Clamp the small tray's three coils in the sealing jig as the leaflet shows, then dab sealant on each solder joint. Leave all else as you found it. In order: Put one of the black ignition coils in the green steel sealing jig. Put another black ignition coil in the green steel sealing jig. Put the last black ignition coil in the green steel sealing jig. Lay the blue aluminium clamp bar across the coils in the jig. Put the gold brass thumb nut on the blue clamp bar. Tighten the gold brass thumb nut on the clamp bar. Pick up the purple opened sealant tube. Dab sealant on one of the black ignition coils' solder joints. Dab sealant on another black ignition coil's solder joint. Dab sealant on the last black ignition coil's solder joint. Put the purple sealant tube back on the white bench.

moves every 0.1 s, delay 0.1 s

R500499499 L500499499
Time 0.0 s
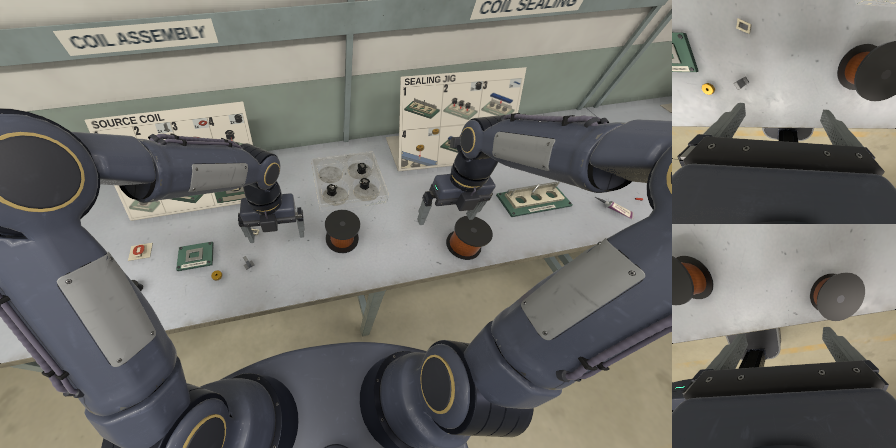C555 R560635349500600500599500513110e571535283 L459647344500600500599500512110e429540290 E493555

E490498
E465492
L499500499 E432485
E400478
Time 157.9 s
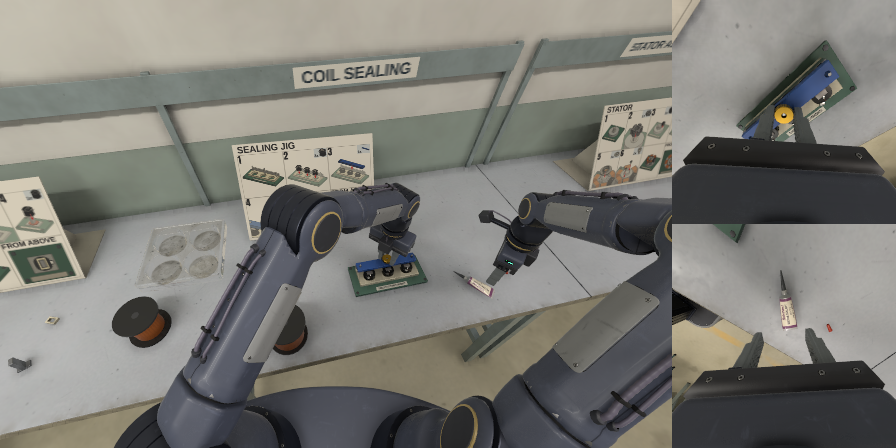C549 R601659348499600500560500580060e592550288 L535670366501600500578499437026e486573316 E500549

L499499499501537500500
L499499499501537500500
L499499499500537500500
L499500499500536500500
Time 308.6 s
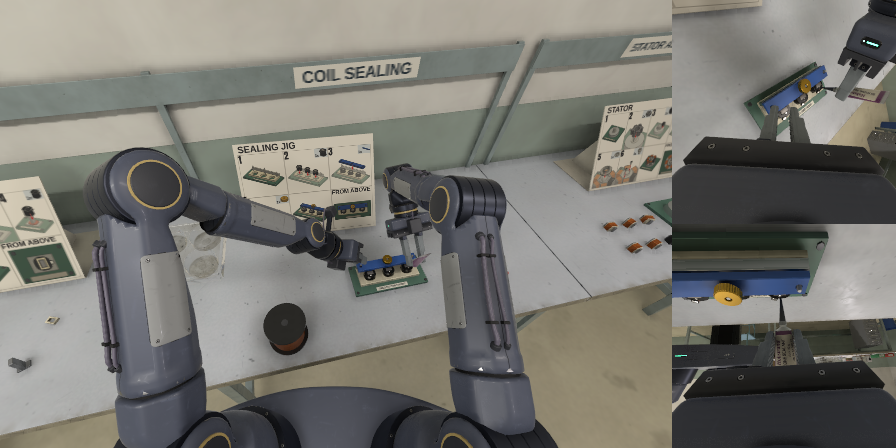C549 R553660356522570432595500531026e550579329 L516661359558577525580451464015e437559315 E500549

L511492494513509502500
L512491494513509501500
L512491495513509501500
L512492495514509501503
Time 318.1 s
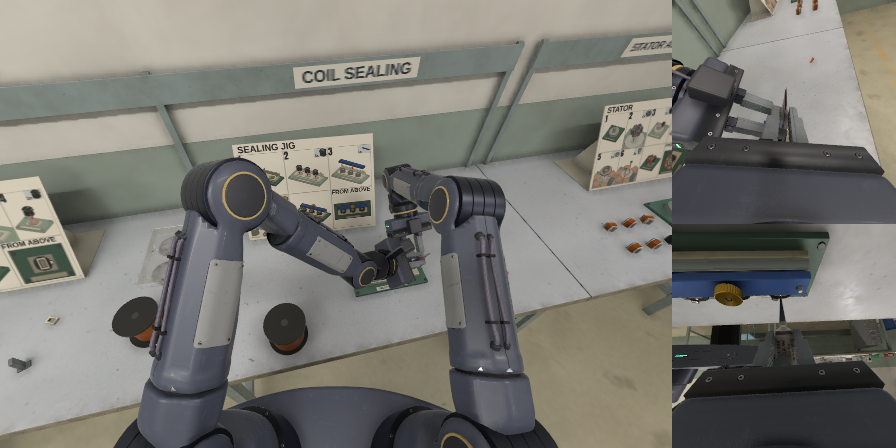C549 R552661356522570432595501531026e550579329 L554653355577548542529532410012e462563318 E500549

R500500499
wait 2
R500499499 L499497499
R500498499 L499496499
R500496499 L499495499
R500496499 L499494499
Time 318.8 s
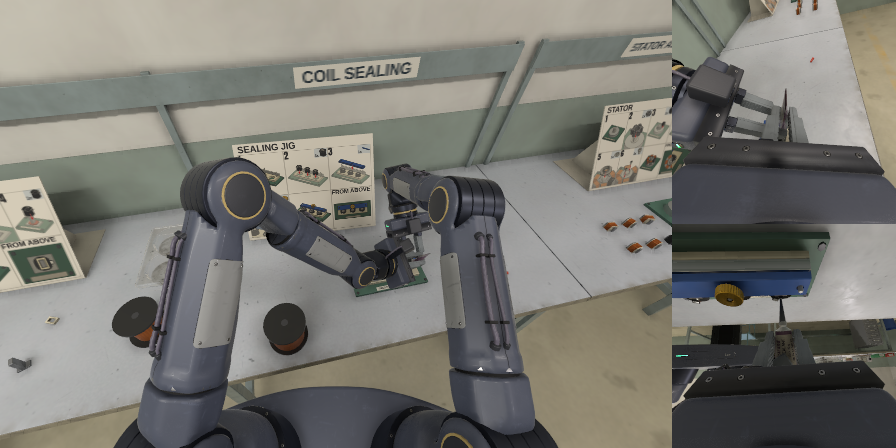C549 R552661356522570432595501531026e550579329 L554653355577548542529532410012e462563318 E500549

R499497499 L499495499
R499498499 L499496499
hold
R500499499
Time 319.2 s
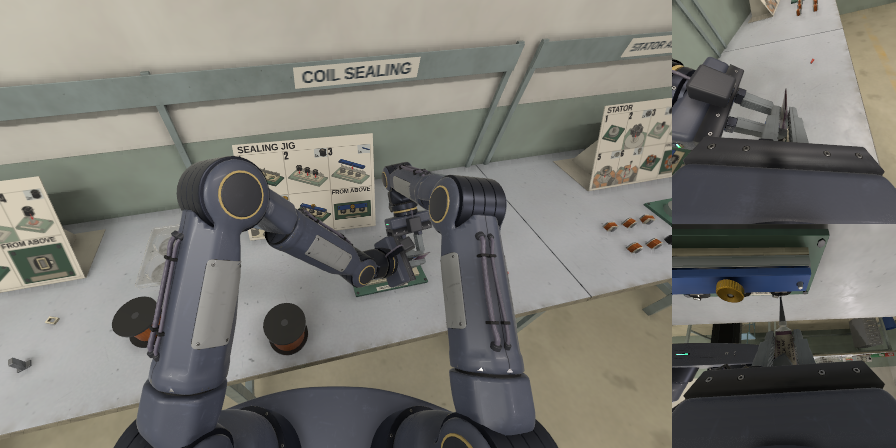C549 R552659356522570432595501531026e550579329 L554651355577548542529532410012e462562318 E500549

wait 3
R500501498 L499499498
R500503497 L499501497
R500503497 L499502497
R500503498 L500502498
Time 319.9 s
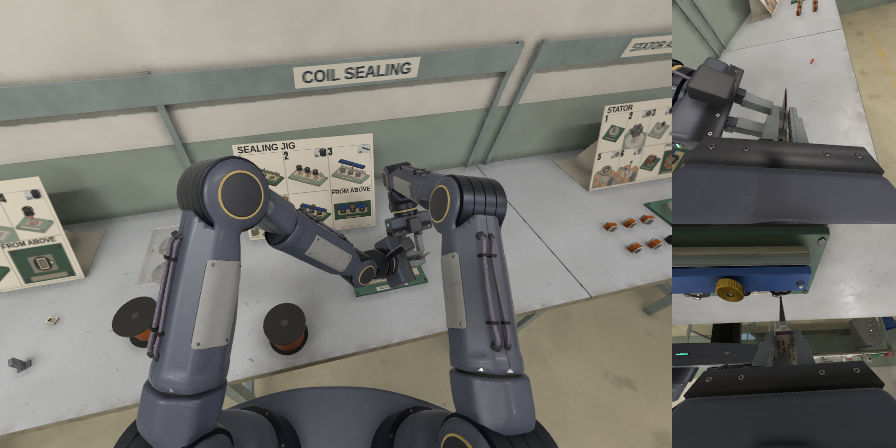C549 R552659356522570432595500531026e550579329 L554652355577548542529532410012e462562318 E500549

R500502499
R500502499 L499500499
hold
L499499498
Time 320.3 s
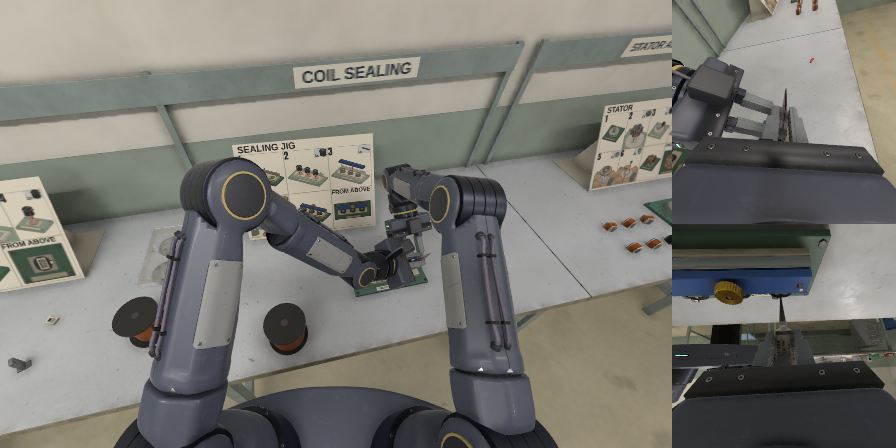C549 R552660356522570432595501531026e550579329 L554653355577548542529532410012e462563318 E500549

hold
hold
R500498499 L499497499501500500514
R500496499 L499495499501500500506
R498494498 L497492498
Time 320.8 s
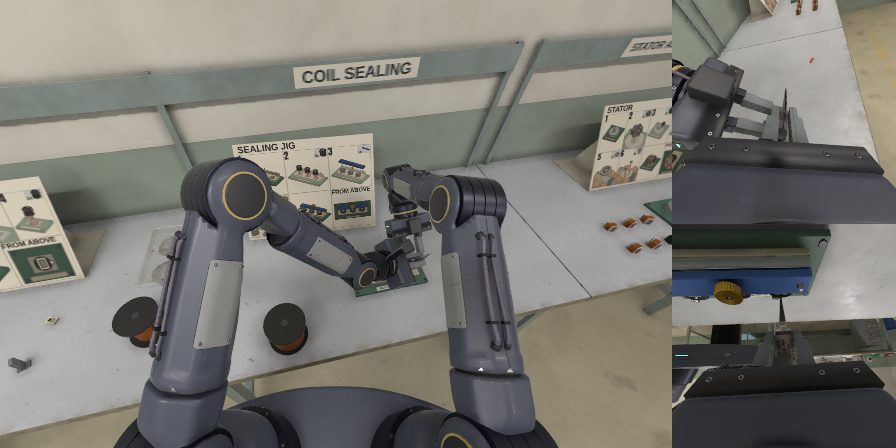C549 R552660356522570432595500531026e550579329 L554652355577548542529533410012e463563318 E500549

R495492498 L493491498
R489492497 L488493497
R484494496 L484495495
R480497495 L480497494
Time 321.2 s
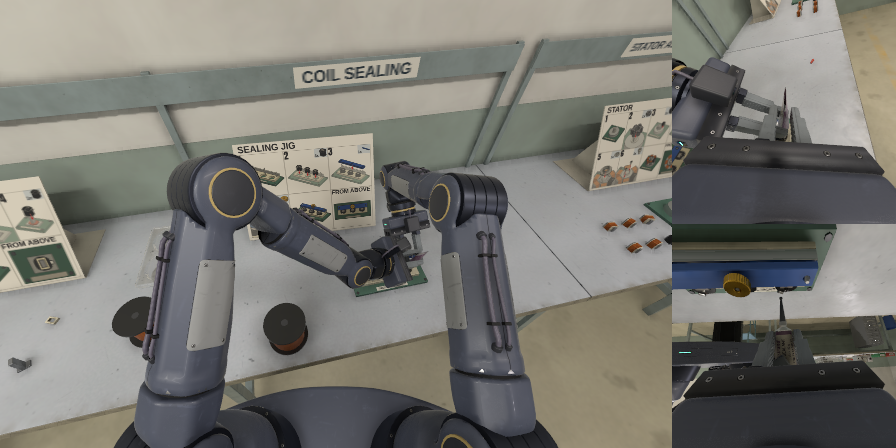C549 R549658355522570432595500531026e549577328 L551650354577548542529533410018e460560316 E500549

R478498495 L478499494
R479501495 L480501495
R482503495 L483504496
R489505497 L489506498
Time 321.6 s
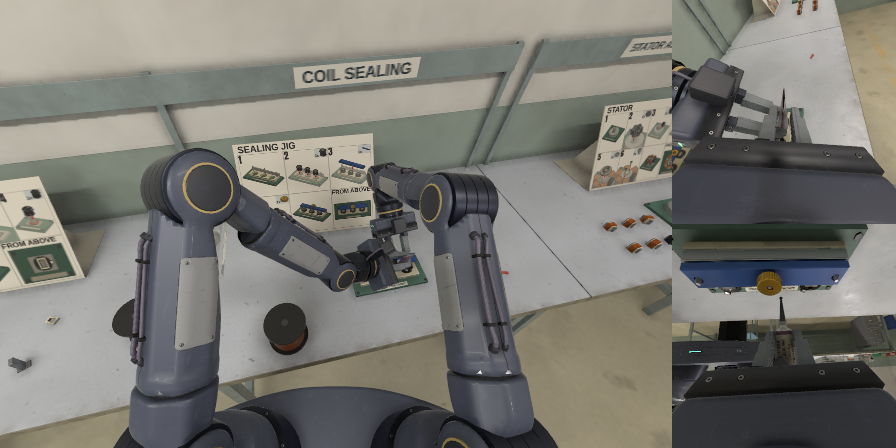C549 R541658353522570432595500531026e546576328 L542650352577548542529533410018e453558316 E500549

R494506498 L495506499
R497505499 L498504499
L499502499
R500500499
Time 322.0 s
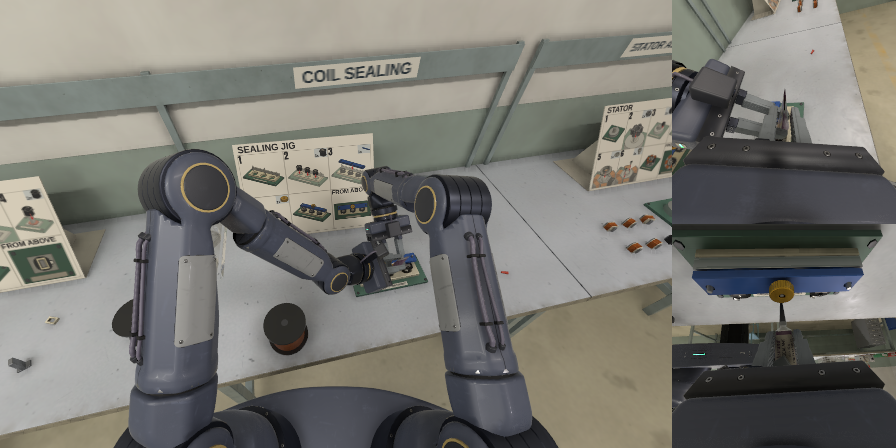C549 R538660353522570432595500531026e544578329 L540652352577548542529533410018e451560317 E500549

hold
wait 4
L501500498
hold
hold
